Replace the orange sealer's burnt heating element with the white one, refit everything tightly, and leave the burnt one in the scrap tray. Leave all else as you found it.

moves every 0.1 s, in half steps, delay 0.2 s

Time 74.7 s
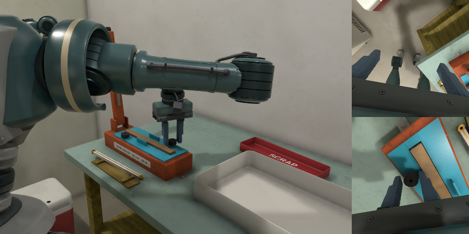C520 R496598461499600500404499471033e534534397 L391570513500600501599500488110e323530487

R500500500500602500500
R500500500500602498500
R500500500500602498500
R500500500500602500500
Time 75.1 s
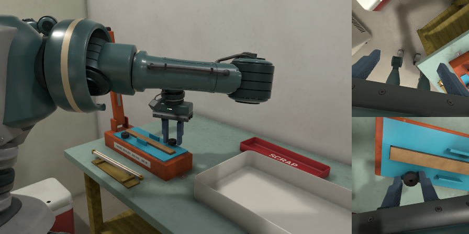C520 R496598462499600500412499547033e534534397 L391570513500600501599500488110e323530487

R500500500500602500500
R500500500500602500500
R500500500500602500500
R500500500500602500500
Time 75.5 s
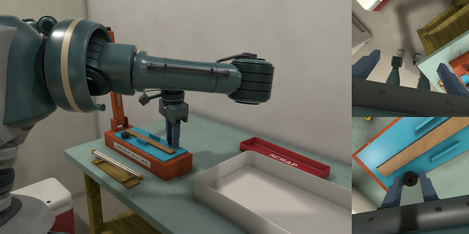C520 R496598462500600500461500592033e534534397 L391570513500600501599500488110e323530487

R500500500500602500500
R500500500500596500500
R500500500500560500500
hold
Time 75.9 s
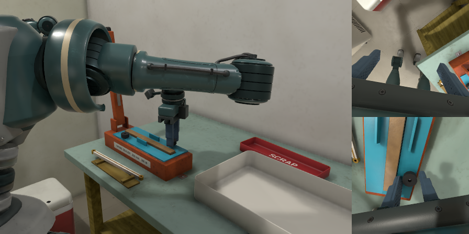C520 R496598462500600500537500593033e534534397 L391570513500600501599500488110e323530487

hold
R500500500500500500478
hold
hold
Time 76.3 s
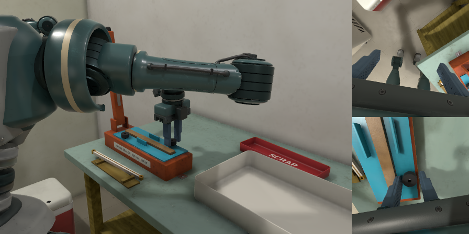C520 R496598462500600500567500574033e534534397 L391570513500600501599500488110e323530487

R502500502500500500500
R502500502500492500500
R502500502500454500500
R502500502500414500500
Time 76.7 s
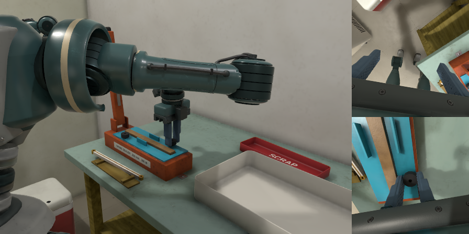C520 R496598461499600500567501574025e534534397 L391570513500600501599500488110e323530487

R502500502500396500500
R502500500500392500500
R502500500500394500500
R502500500500394500500e501492504
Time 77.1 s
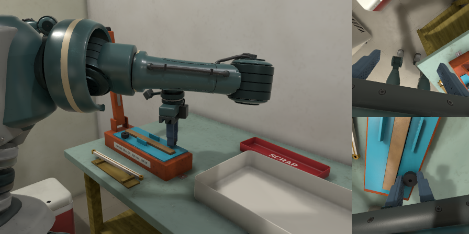C520 R496598461499600500520500598025e534534397 L391570513500600501599500488110e323530487

R502500500500392500500
R502500500500392500500
R502500500500392500500
R502500500500394500500
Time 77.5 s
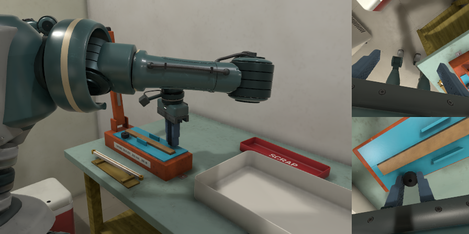C520 R496598462500600500443500582025e534533397 L391570513500600501599500488110e323530487

R502500500500394500500
R502500500500394500500
R502500500500390500500
R502500500500394500500
